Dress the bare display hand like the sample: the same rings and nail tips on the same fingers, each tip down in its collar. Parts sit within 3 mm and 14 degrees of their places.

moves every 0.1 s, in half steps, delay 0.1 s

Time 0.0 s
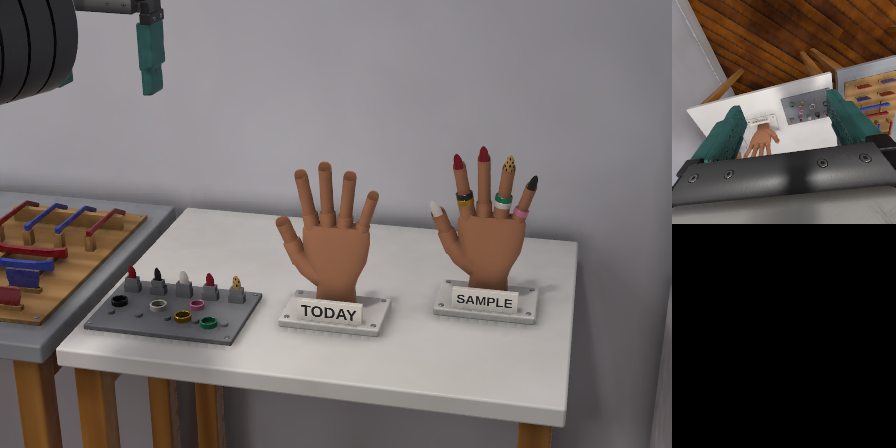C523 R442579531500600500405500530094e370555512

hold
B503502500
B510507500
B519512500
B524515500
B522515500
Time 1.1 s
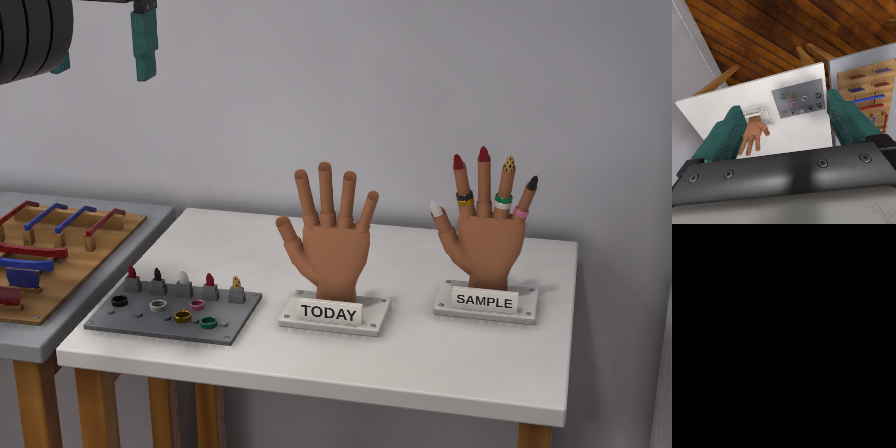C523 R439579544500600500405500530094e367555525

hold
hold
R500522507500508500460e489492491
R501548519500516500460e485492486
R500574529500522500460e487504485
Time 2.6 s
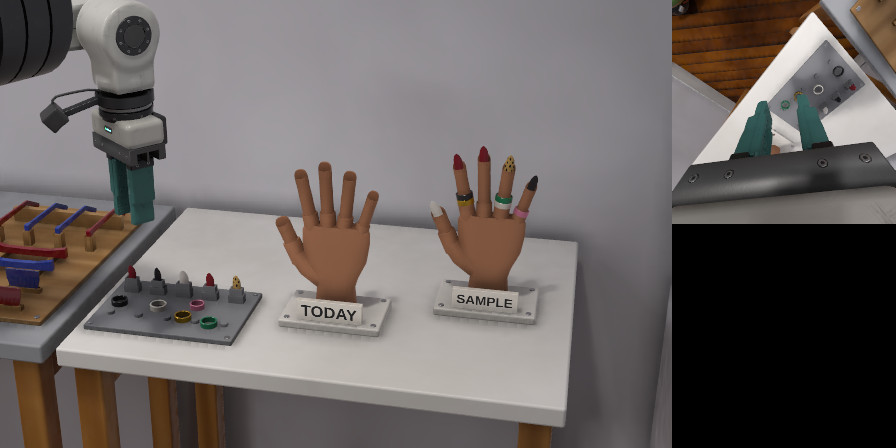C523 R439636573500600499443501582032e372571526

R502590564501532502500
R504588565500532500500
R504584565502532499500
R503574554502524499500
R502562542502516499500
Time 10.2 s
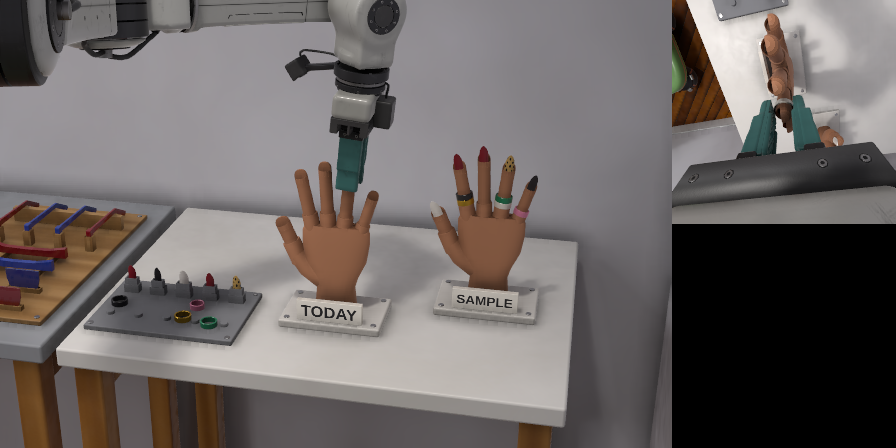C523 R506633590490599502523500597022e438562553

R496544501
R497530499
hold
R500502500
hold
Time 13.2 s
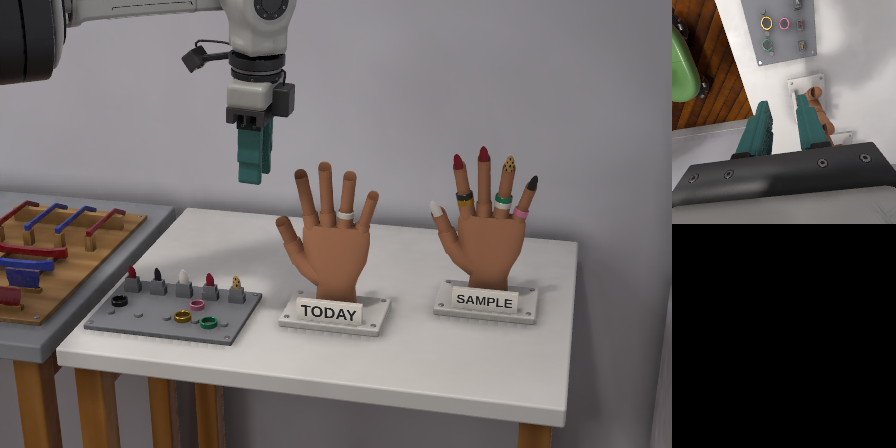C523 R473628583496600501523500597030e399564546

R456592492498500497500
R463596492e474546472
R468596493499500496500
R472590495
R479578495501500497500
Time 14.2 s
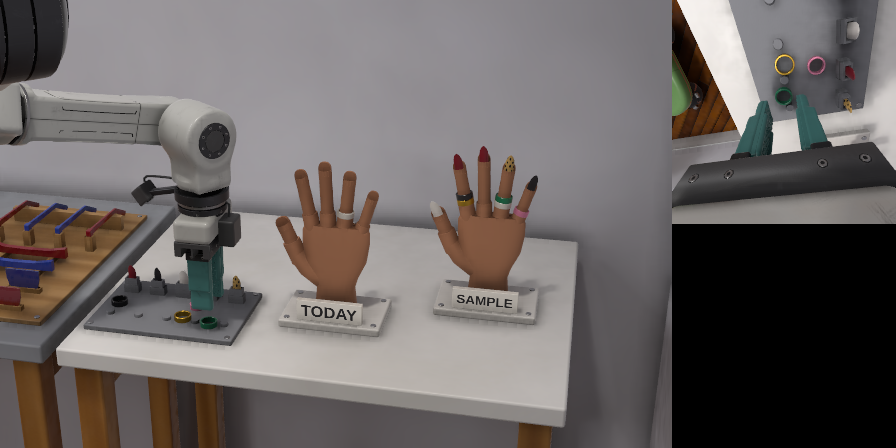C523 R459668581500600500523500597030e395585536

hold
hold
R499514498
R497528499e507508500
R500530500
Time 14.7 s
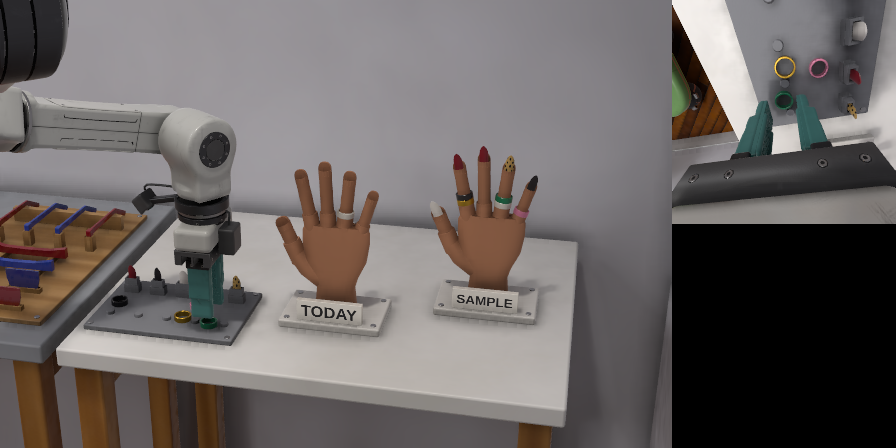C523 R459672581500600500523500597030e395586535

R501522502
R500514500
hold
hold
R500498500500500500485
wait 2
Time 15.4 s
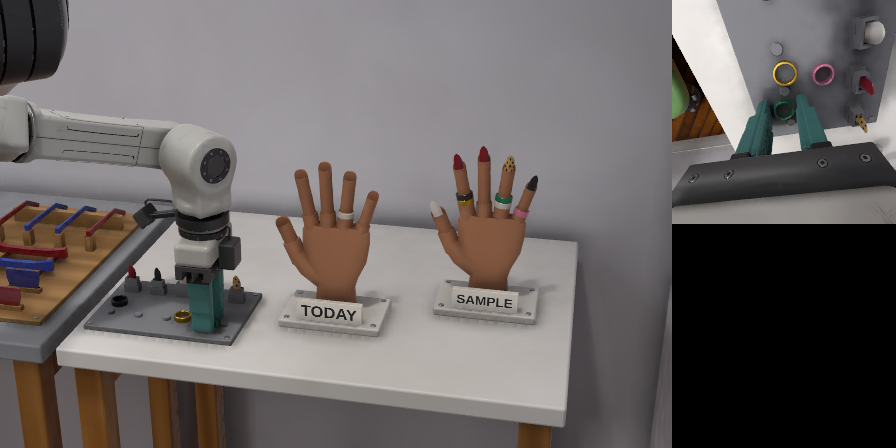C523 R459675581500600500523500597030e396587535

hold
hold
hold
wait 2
R502476499500500500490
R502450499
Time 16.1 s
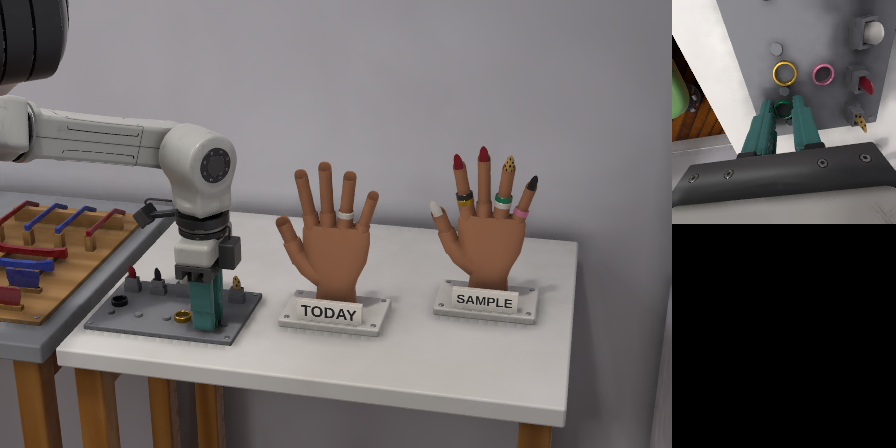C523 R459673581500600500523500597022e396586535

R506426501
R511414502
R524408503e503450525
R538408506499500503500
R550406509501500504500
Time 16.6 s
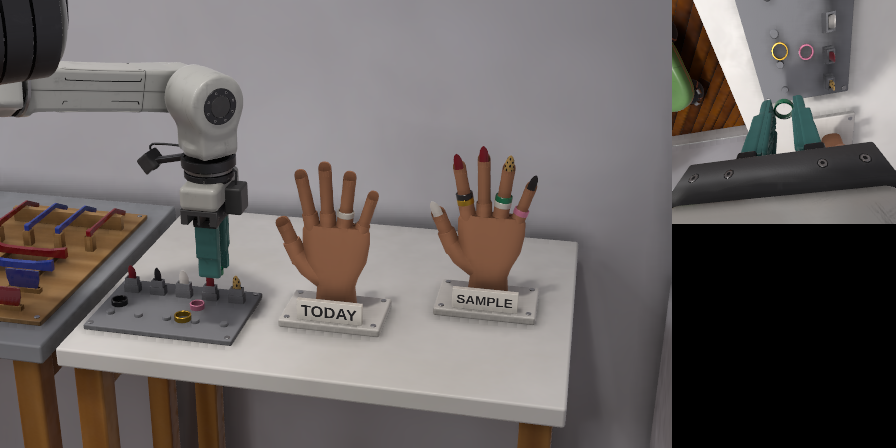C523 R466648582499600500523500597022e395575540

R558406511501500504500
R563408510501500504500
R566412511502500506500e562446538
R572416514502500506500e571442536
R578420515501500504500
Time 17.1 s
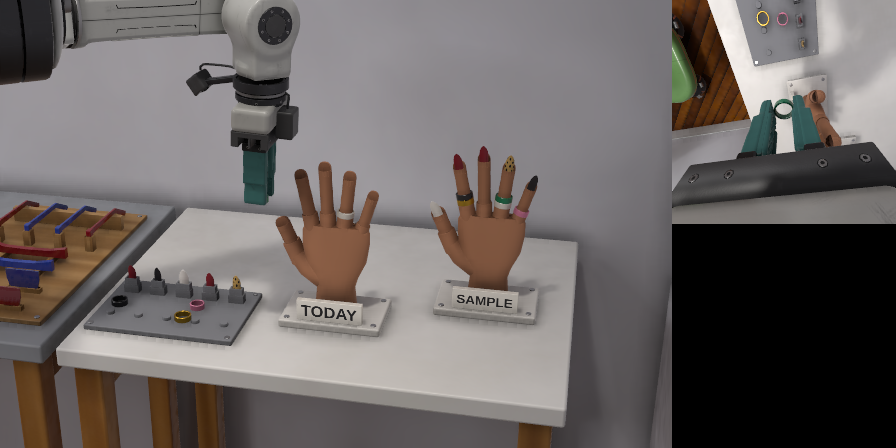C523 R481627585494600502523500597022e410561550

R585430515501500504500
R588444515502500506500
R588470515
R581492515502500503500
R553518510
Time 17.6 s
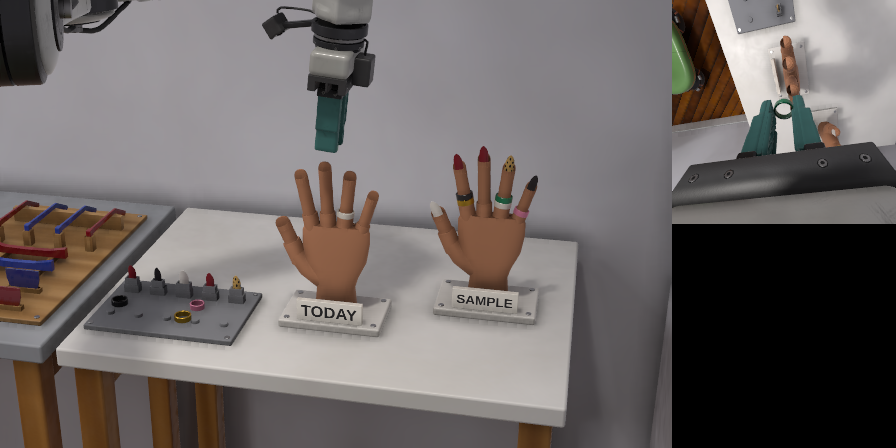C523 R506615590490599502523500597022e434554555

R525532505
R505524504
R501508502
hold
hold
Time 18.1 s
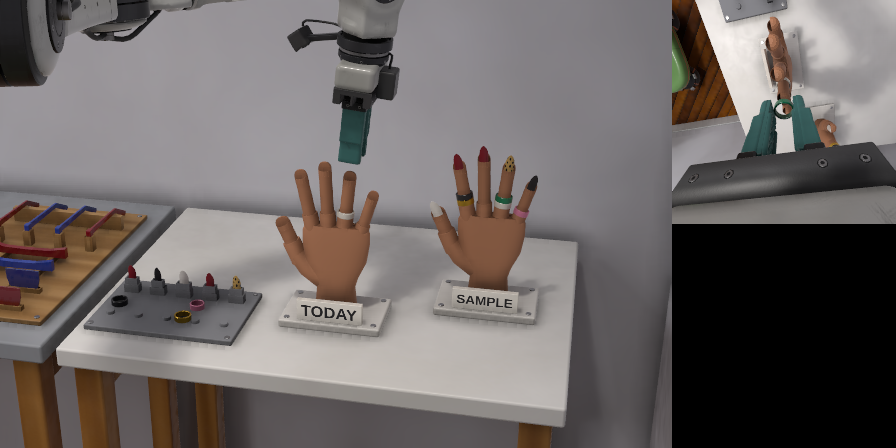C523 R507619590490599503523500597022e438556554

hold
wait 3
R499500498e498492501
hold
hold
hold
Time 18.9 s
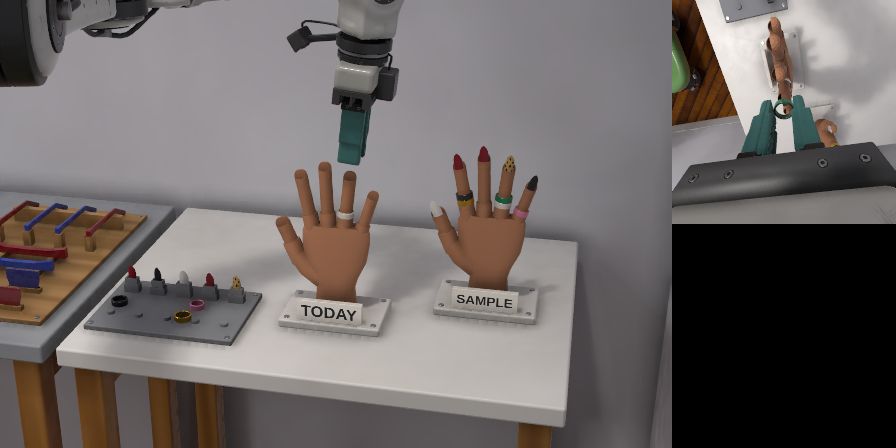C523 R507620590490599503523500597022e438555554

R498510501
R497522502
R497526499
R497524499
R497526499
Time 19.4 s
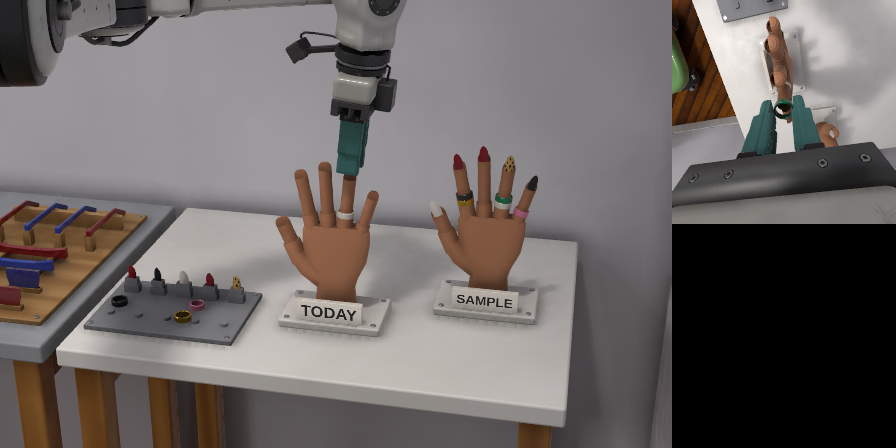C523 R507625590490599502523500597022e438558554

R496532501
R496542501
R494548502
R496540501
R497526499
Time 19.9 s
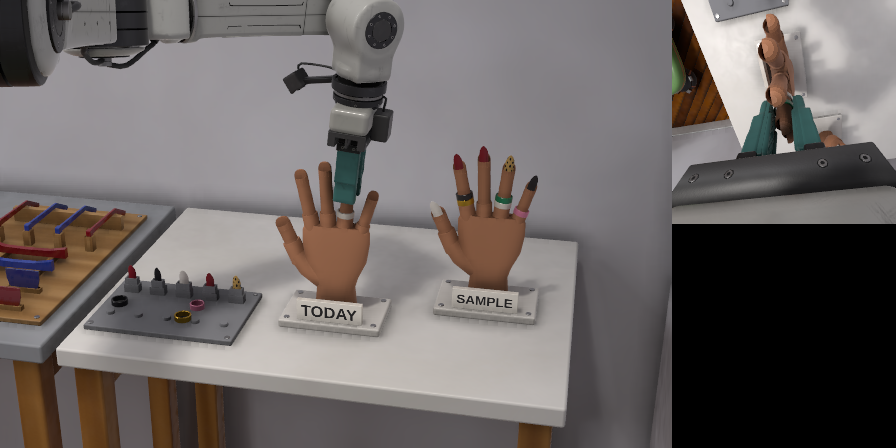C523 R505636590490599502523500597022e438564553

R498512501
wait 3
R500498500500500500510
R500498500500500500508
hold
hold
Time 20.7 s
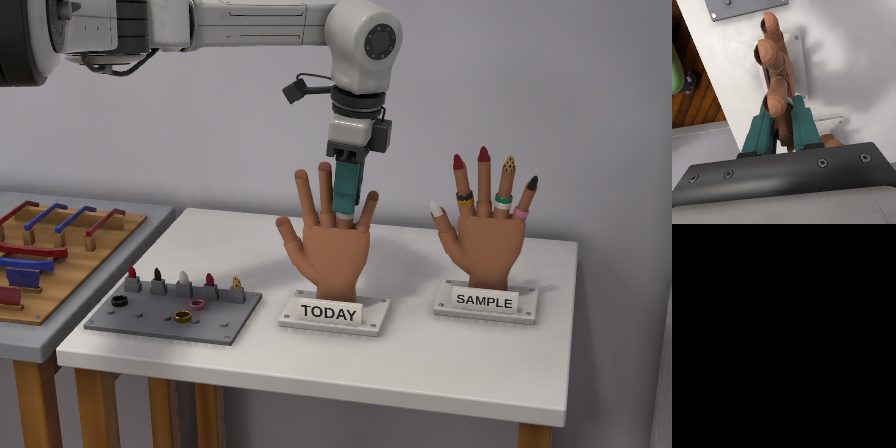C523 R505637591490599502523500597030e438565552

R499500498
hold
hold
hold
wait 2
R503478501
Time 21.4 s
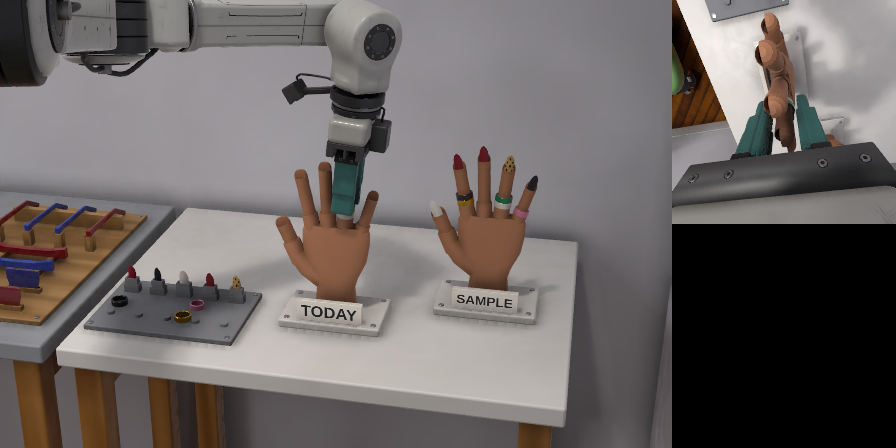C523 R505637590490599502523500597030e438565552

R504452499e500470507
R505430497e497458509
R499422496e488458508
R472426495499502498500e464462508
R443438495499504498500
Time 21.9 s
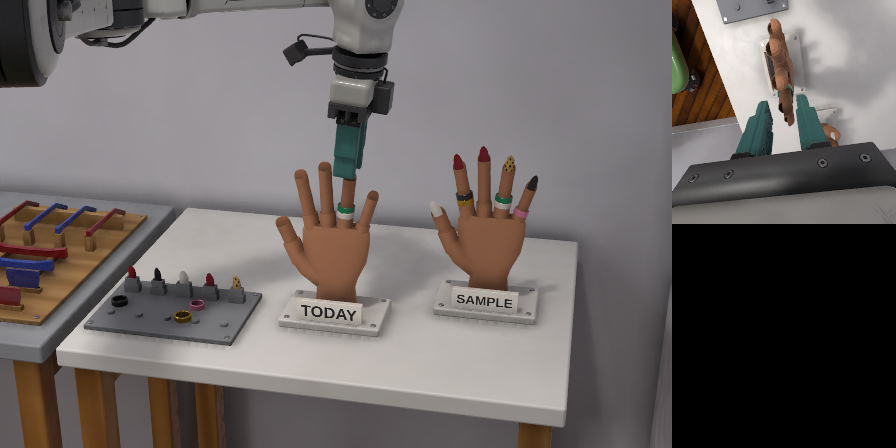C523 R504620590490599503524500597030e434556554

R418466493498506497500
R405496492498506497500
R402526492498506497500
R409548492498506497500
R419564492498506497500e423534473
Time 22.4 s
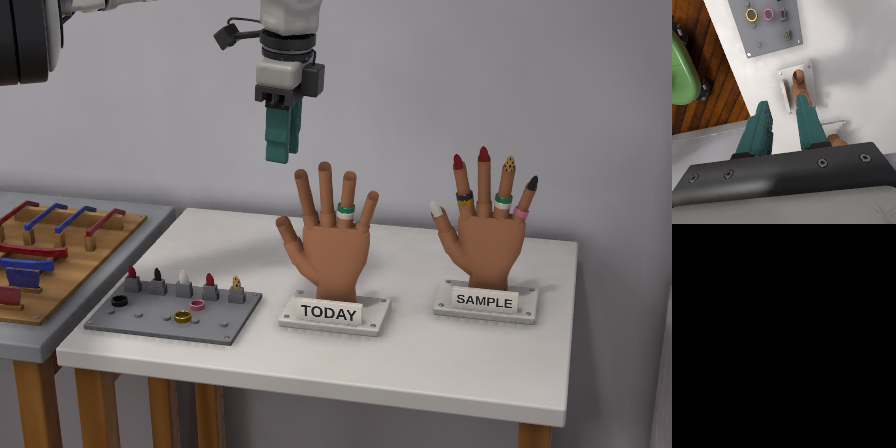C523 R478623588494600502529500596030e410559551

R426572495498508497500e435534472
R433578495498508497500e442540469
R435582494499506496500e449544467
R439584493499506496500
R443586495499506496500
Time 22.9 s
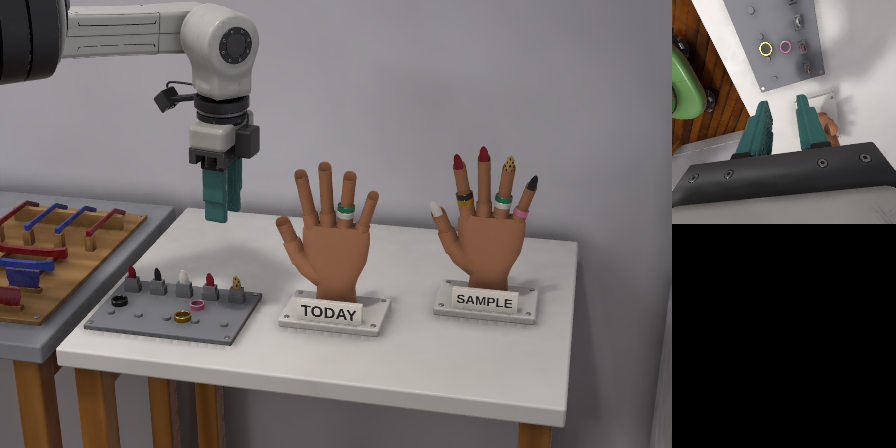C523 R460645586498600501536500593030e394570542

R446586496498506497500
R451584495499506498500
R463572496501506497500e485532479
R474558498
R484548499
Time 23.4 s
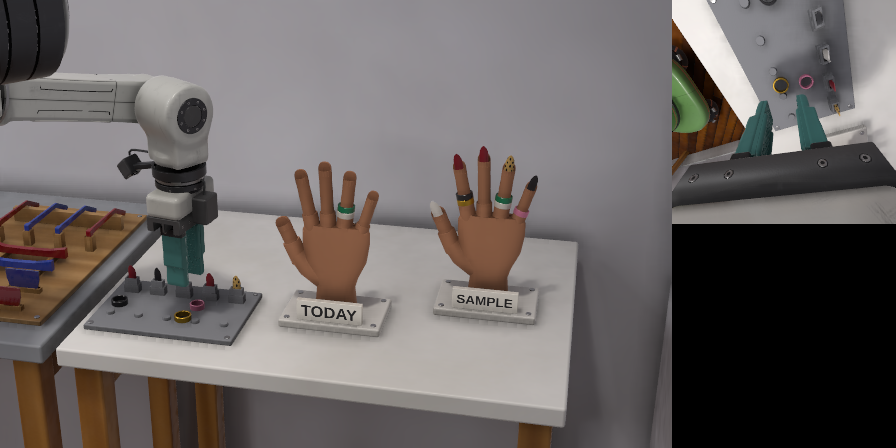C523 R450664585500600500540500592030e389580535

R493540500
R499522498
hold
R500498500
hold
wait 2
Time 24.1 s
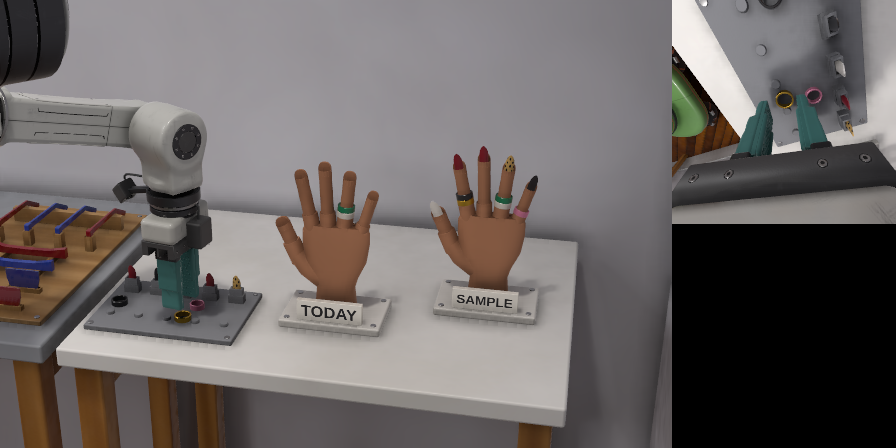C523 R450668585500600500540500592030e390583534

R500514500
R501528502
R502530499
R502524499
R500514500
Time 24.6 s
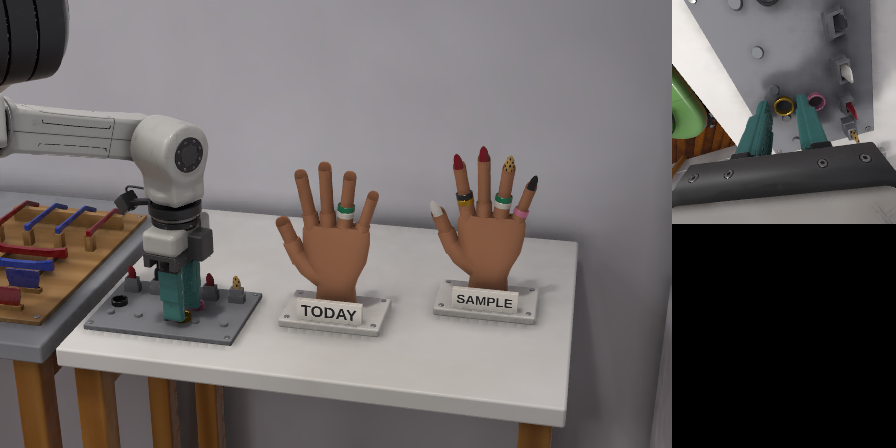C523 R450675585500600500540500592030e392586533

hold
hold
R500498500500500500485
hold
hold
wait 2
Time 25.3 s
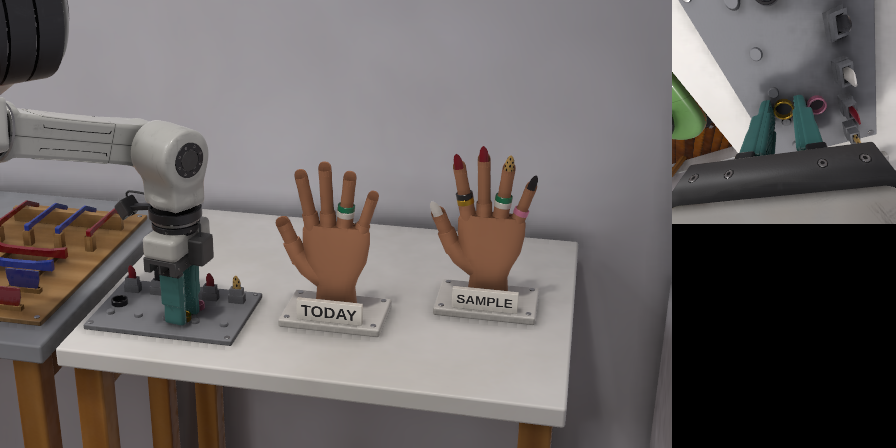C523 R450675585500600500540500592023e392586533

hold
hold
R500500500500500500490
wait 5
R502478499
R504452499
R515430504499498498500e491462516
R531420506498496497500
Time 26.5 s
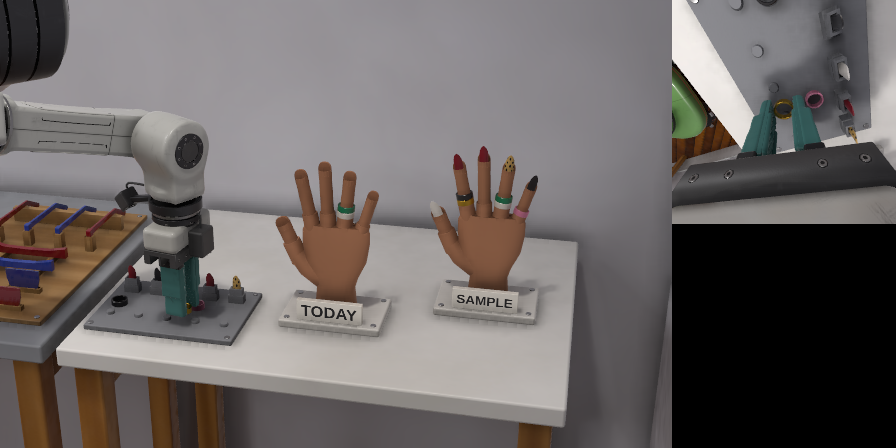C523 R451666586501600500539500592022e391582535

R548414511498494494500
R560414513496492491500
R566414515495492489500
R566414515495492489500e528466527
R566414515498490489500e531464527
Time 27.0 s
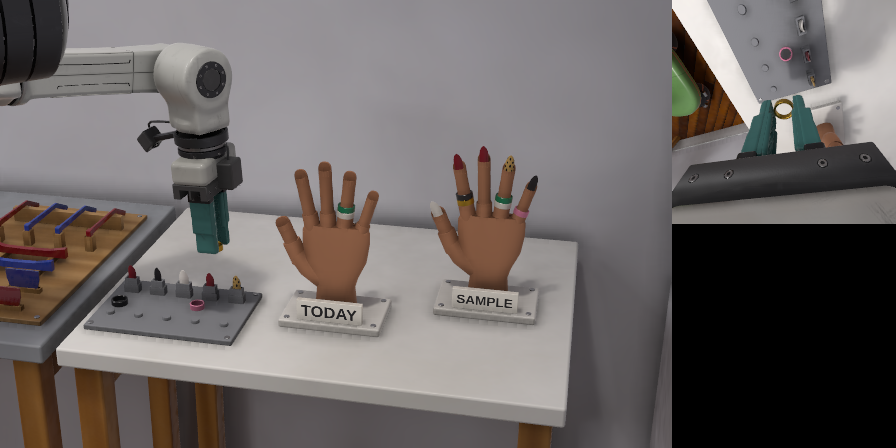C523 R465645589508600497533500594022e396573542

R565414516498490489500e532466526
R566414515497490488500e537468526
R565416516495492489500e537468523
R558430514496492491500e538474520
R550450509498494494500e532480515
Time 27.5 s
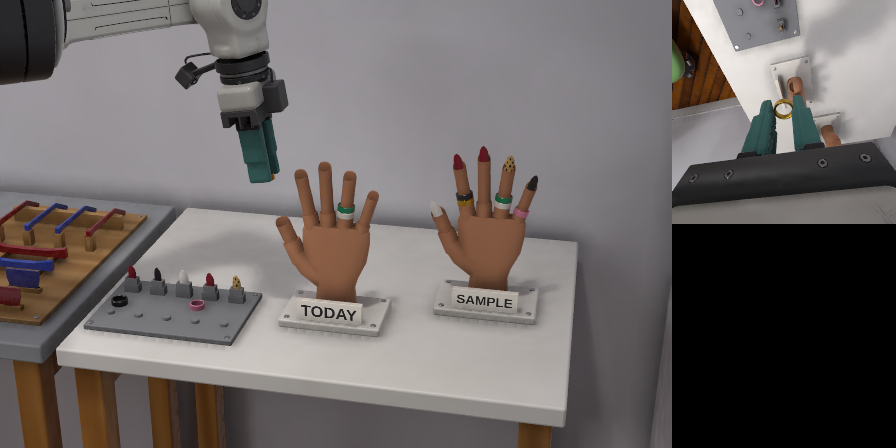C523 R482623593518598495525500597022e406565548

R535482505499496496500
R521508503
R510514500
R504506499
hold
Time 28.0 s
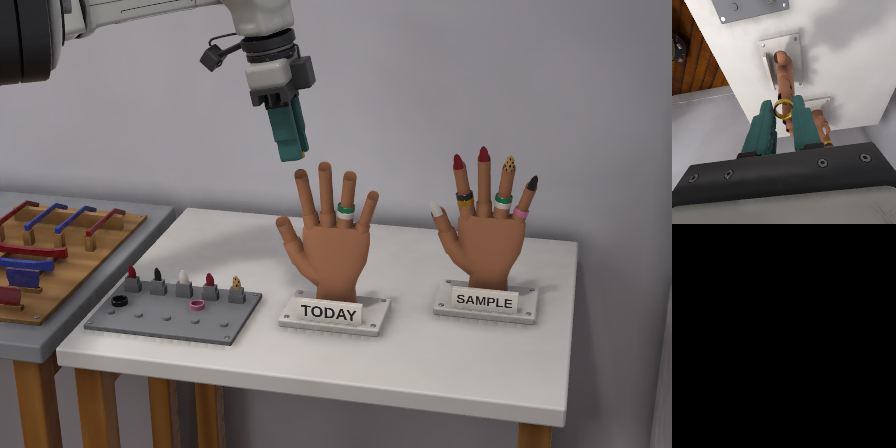C523 R489620594521598495523500597022e410565549

hold
R502512499
R503524498
R503528498
R504526499
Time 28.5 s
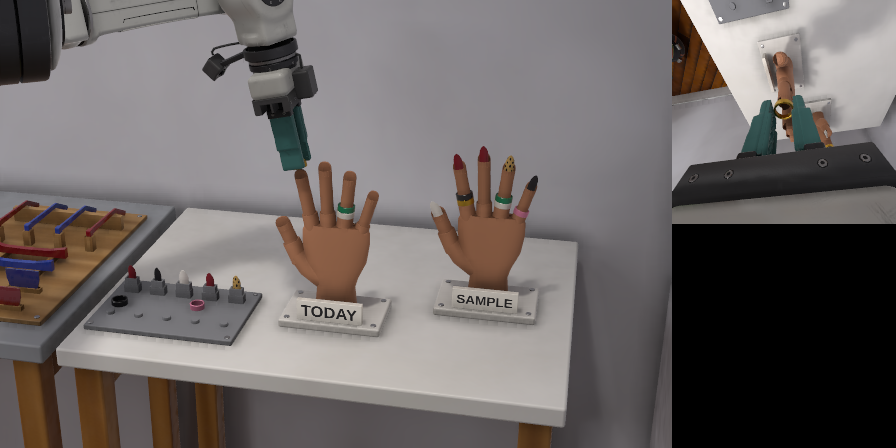C523 R490625594520598495523500597022e411567549

R506528498
R508536497
R509546496
R511552498e511522495
R509544499e509516496
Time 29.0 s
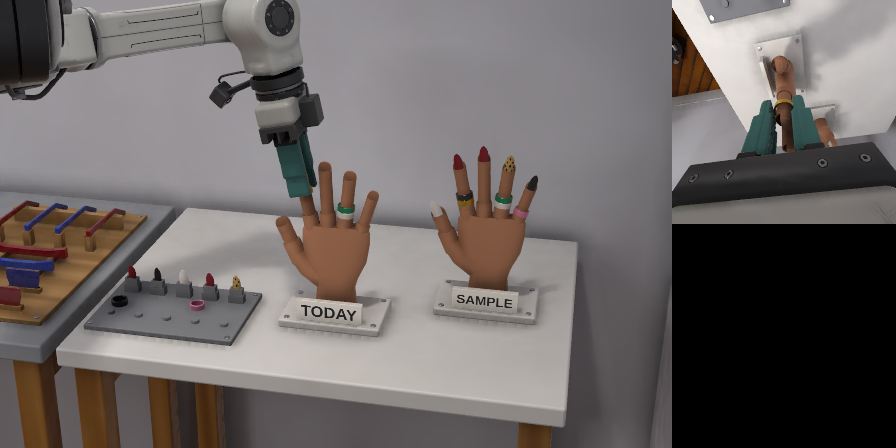C523 R492637594520598495523500597022e413573548

R506528498
hold
R502504499
R500500500
hold
R500500500500500500510
R500500500500500500508
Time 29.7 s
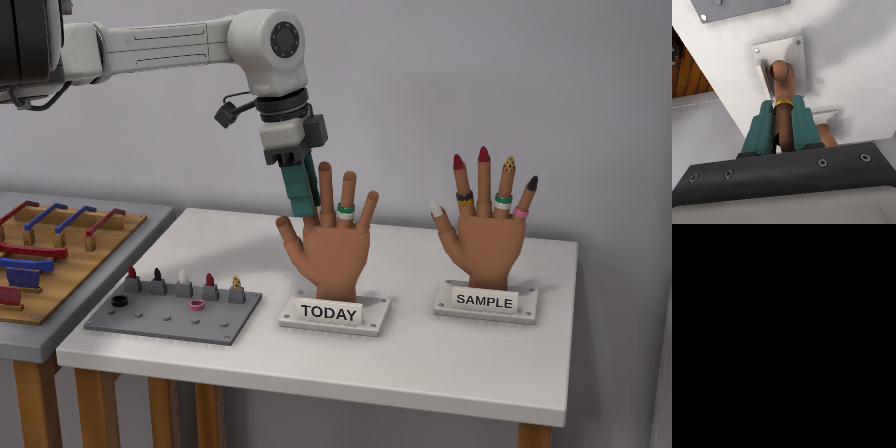C523 R493639593520598495523500597022e414574548

hold
hold
hold
hold
hold
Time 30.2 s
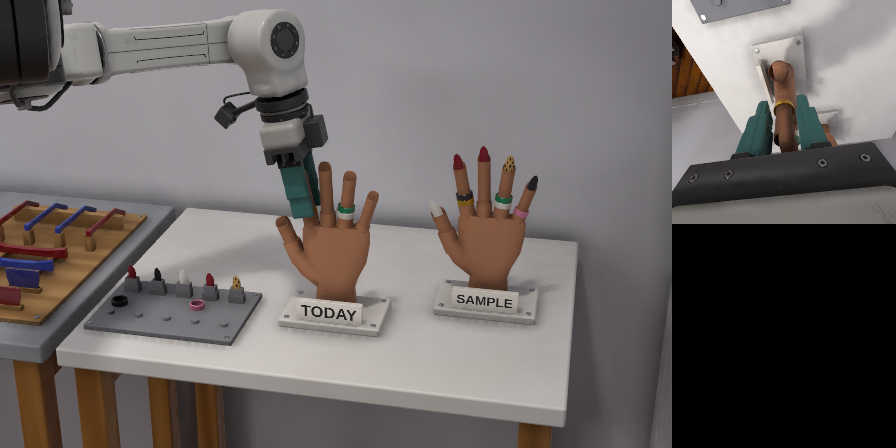C523 R493639593520598495523500597030e415574548

hold
R496476501
R489450502
R482428502
R476422504e472458505
R456438503499488503500
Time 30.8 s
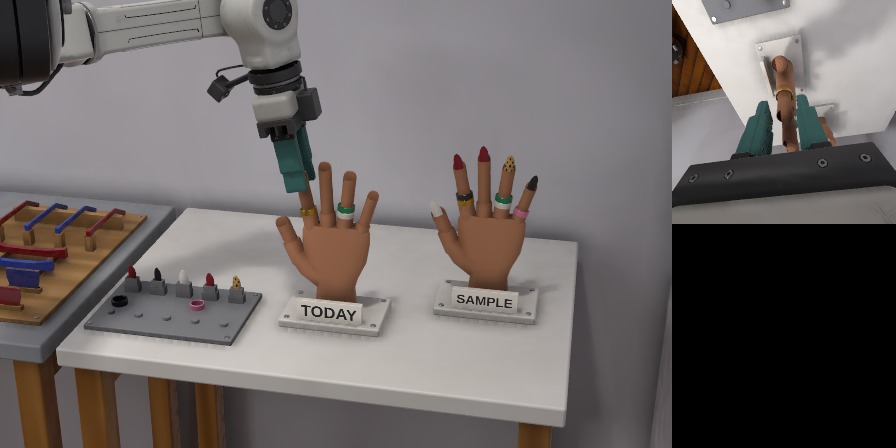C523 R489626594521598495523500597030e410568549

R438466501499476506500
R432504500498468508500
R436536498497464509500
R443556498497464509500
R448564499498464508500e473522482
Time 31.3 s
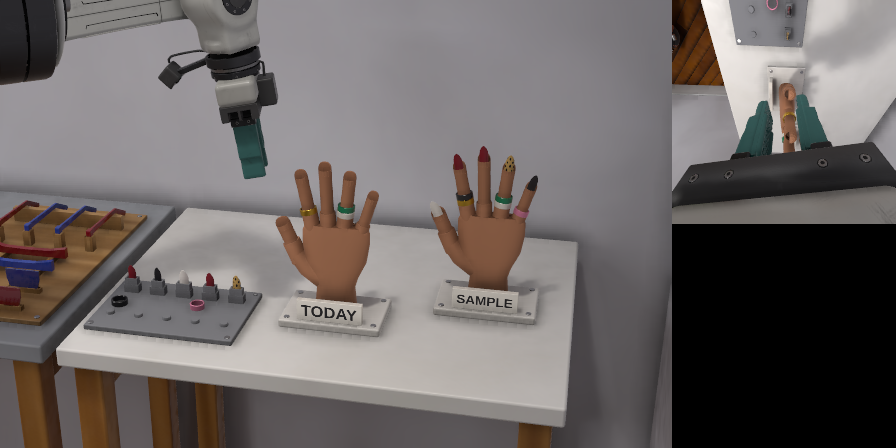C523 R472630594514599499491502600030e399569544

R453568498498462508500
R457570501498462511500
R458570499498462511500
R463572499498464508500
R463572499498464508500e499528488
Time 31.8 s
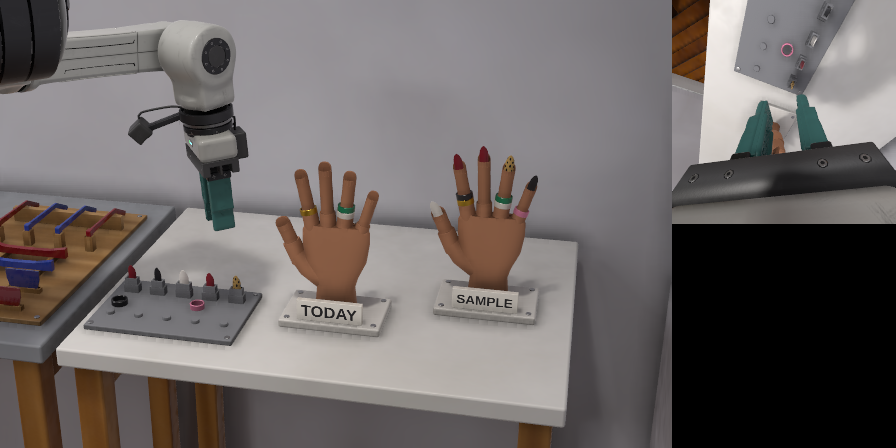C523 R461648594506600500460502592030e396577540

R464572498498464508500e503524491
R470568499498472508500e505526489
R476562500499480506500
R484554499
R492542498
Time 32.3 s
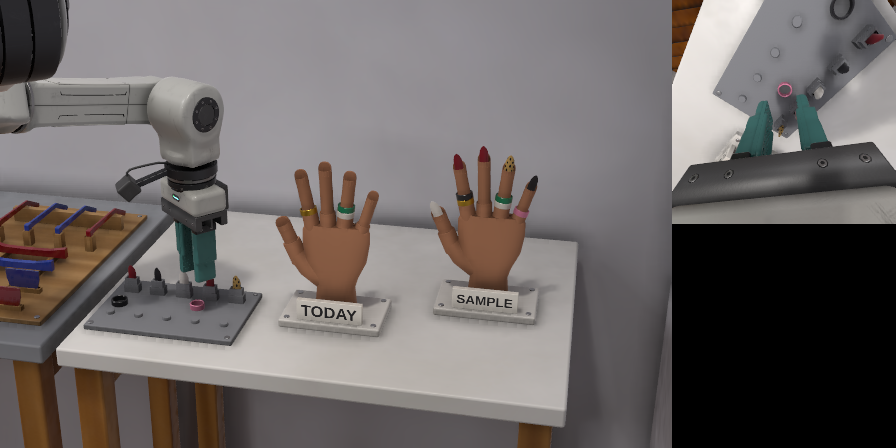C523 R454667593500600500440500580030e397584537

R497524499
hold
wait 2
R502500499
hold
R502500499
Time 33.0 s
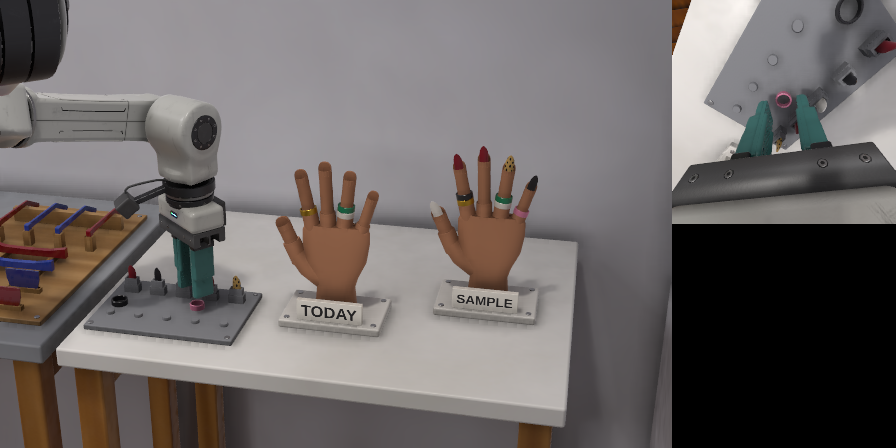C523 R454669593500600500441500580030e398586537

R502500499
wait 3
R500512500
R500526500
R502530499
R500524500
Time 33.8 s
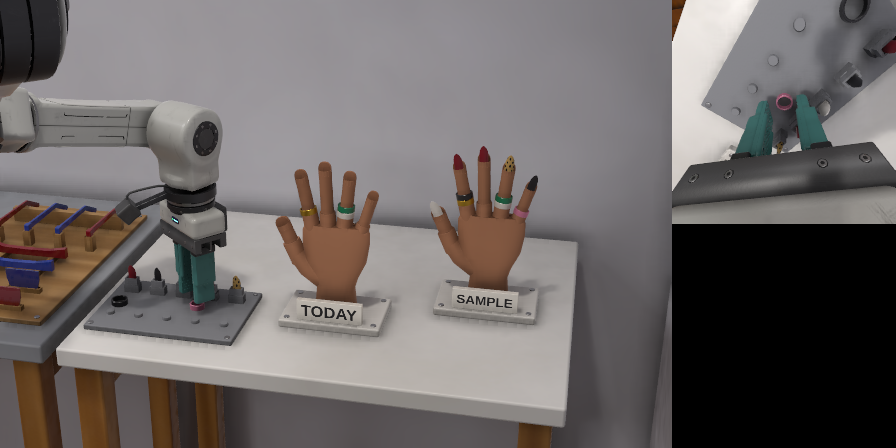C523 R454673593500600500441501580030e400588536

R498512501
hold
hold
R500500500500498500482
hold
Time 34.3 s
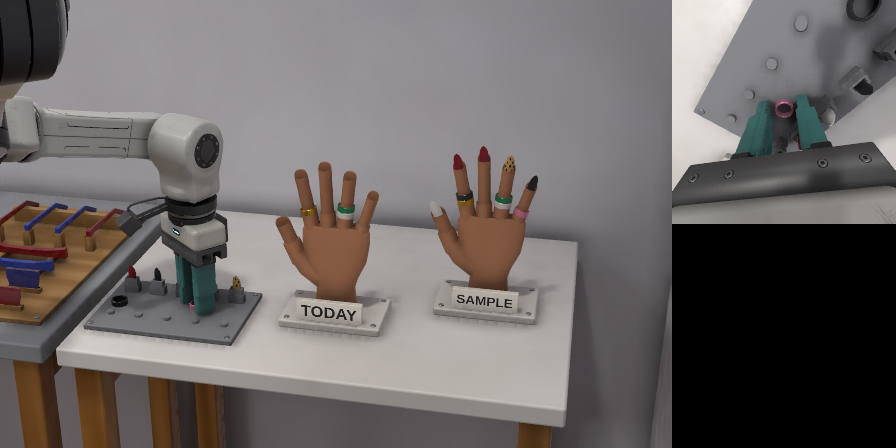C523 R454675594500600500440500580030e401589536

hold
hold
hold
hold
hold
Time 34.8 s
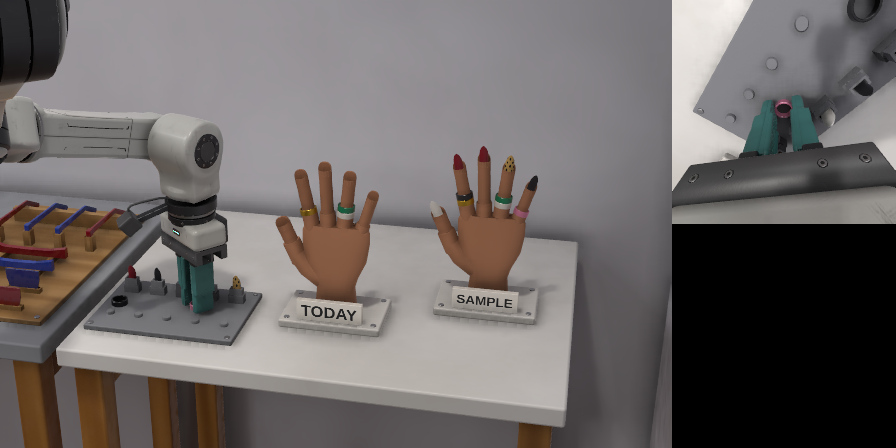C523 R454675594500600500440500580020e401589536

hold
R502498499500500500490
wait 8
R497498499
hold
hold
R500500500
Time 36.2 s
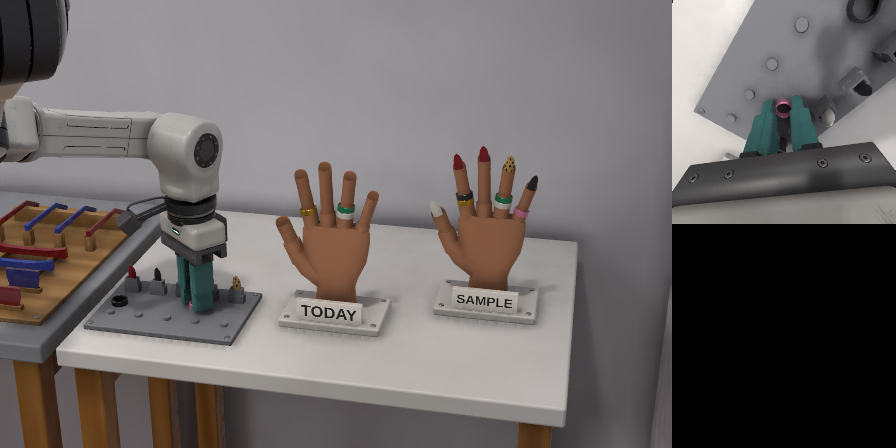C523 R454675594500600500440500580019e401589536

hold
R500496500
R500476500
R500452500e484472509
R503430501
R506416498
R513412498
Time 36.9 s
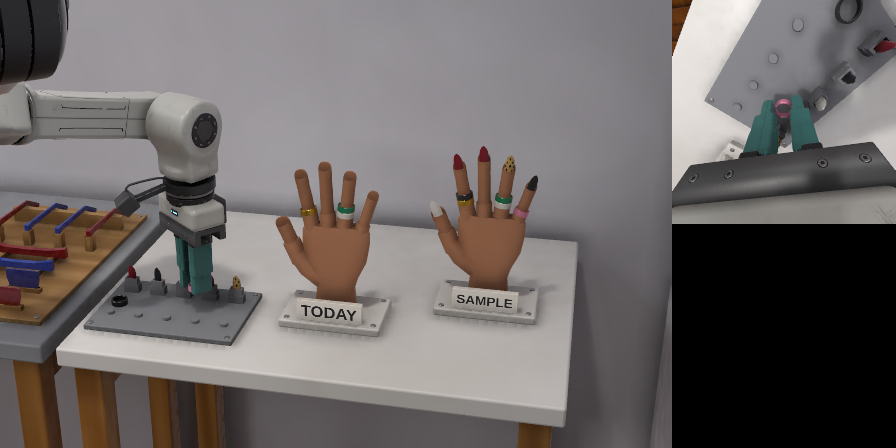C523 R455661593501600500440500580019e396582538

R521412498498504501500
R535414495499514506500e515450529
R547412494498526508500e530442537
R559416494498534511500e547442540
R566420494496536512500
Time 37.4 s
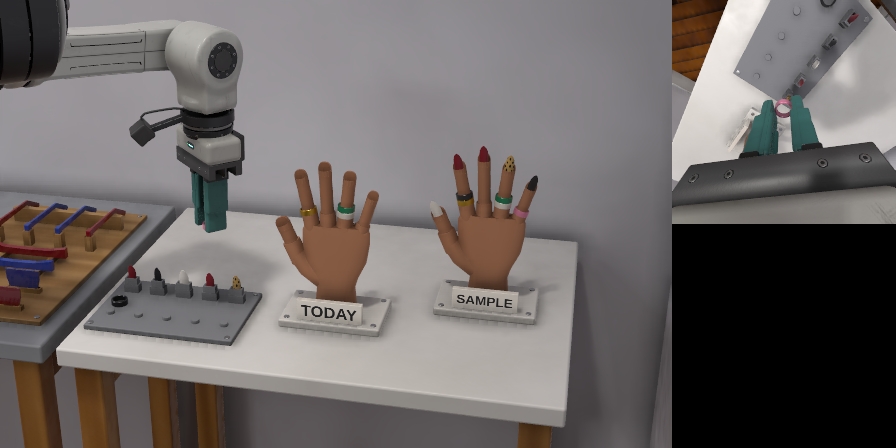C523 R465638592495600499454498589019e401569545

R572424492496534512500
R576428491496534512500
R581436491499536513500
R586444492499536513500e591454523
R593458490498536511500e599460517
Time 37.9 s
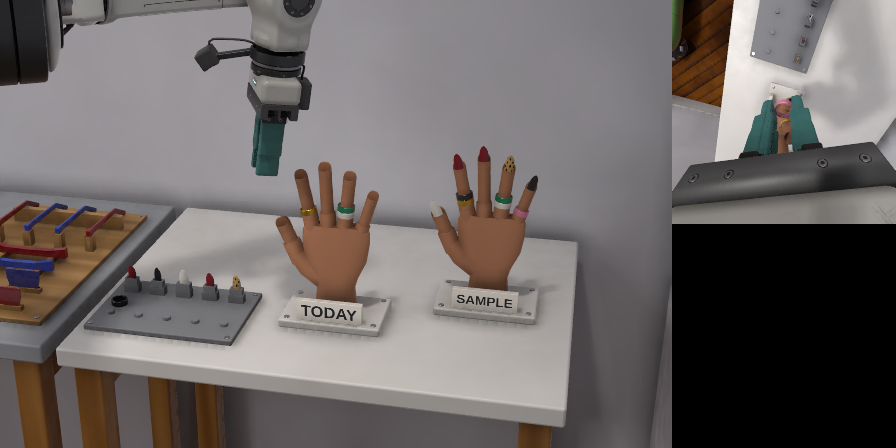C523 R483621591484599500483497598019e422556553

R598472491498536511500
R600490490499534513500
R598506491498534511500
R584524491498530511500
R566536494500522507500
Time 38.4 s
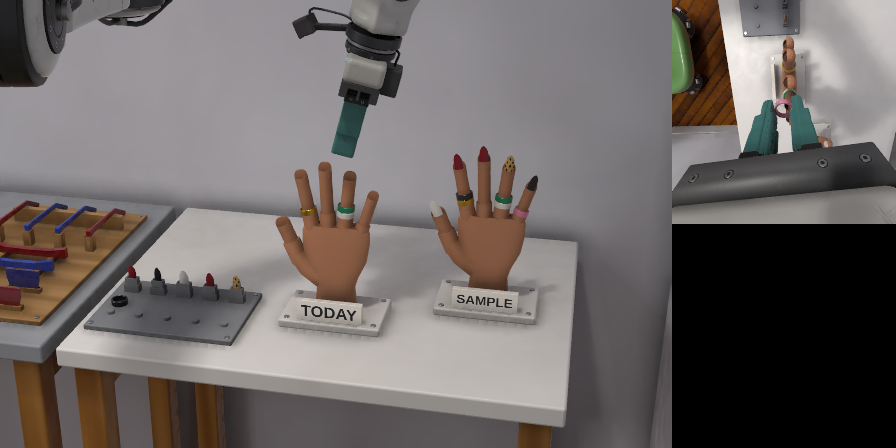C523 R509617588474596504515500599019e452553553

R538540498499512503500
R513538501500504500500
R498524501
R499508498
hold
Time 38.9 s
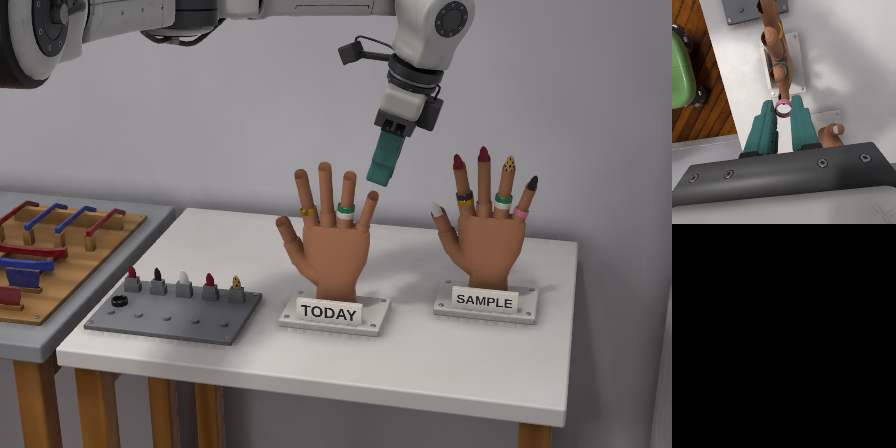C523 R516626588472596506523500597019e458557551

hold
R497510499e500500500
R496522501501500502500e502502499
R494524502
R494522502
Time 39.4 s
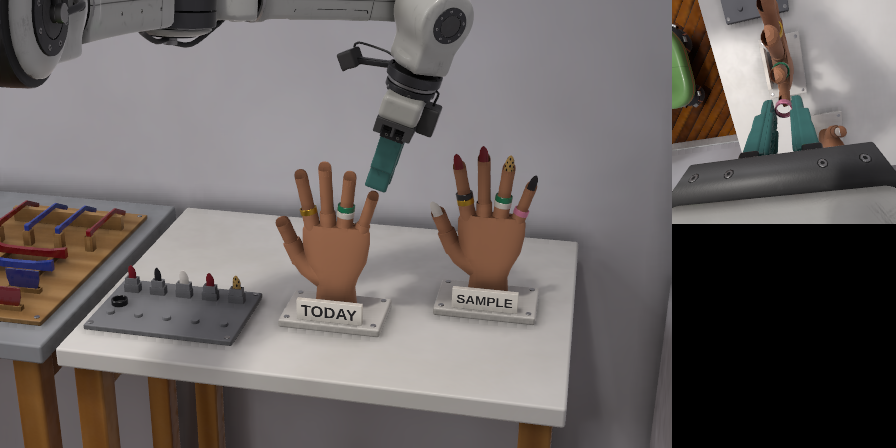C523 R515630588471596507523500597019e458558551

R491522501
R491528501
R489536502
R486542505
R489536502
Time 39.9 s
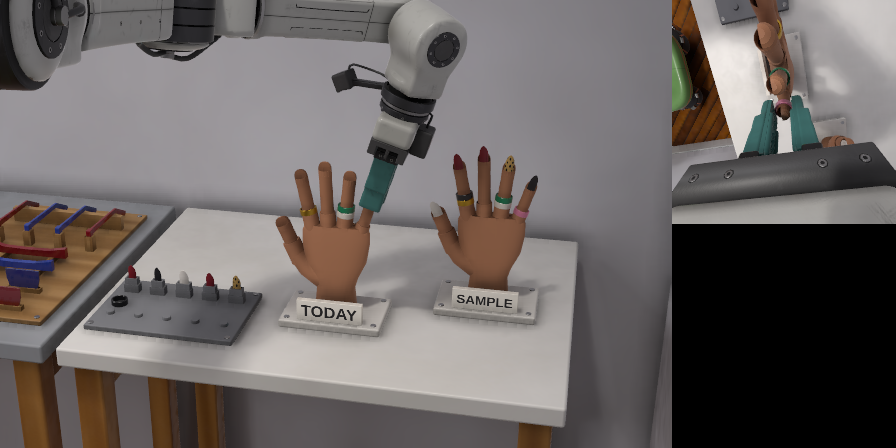C523 R513637589471596507523500597019e457563550

R493524500
hold
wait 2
R500500500500500500510
R500500500500500500508
hold
